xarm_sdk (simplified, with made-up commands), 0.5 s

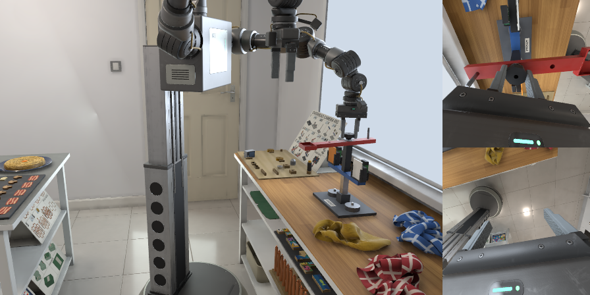R 459 -421 558, 0 0 -100, 48 -88 0, 110. L 653 71 299, 0 0 -100, -98 -19 0, 38. Base. Camera 631 -1441 629, -31 92 -26, 95 32 0
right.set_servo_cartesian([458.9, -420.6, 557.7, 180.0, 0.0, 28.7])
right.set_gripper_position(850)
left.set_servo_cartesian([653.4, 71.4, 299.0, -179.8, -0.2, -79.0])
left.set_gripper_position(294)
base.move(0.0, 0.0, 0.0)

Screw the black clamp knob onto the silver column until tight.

right.set_servo_cartesian([459.8, -420.3, 557.6, 179.9, 0.0, 28.7])
left.set_servo_cartesian([652.6, 73.4, 296.2, -180.3, 0.1, -124.2])
left.set_gripper_position(7)
base.move(0.1, 0.0, 0.0)
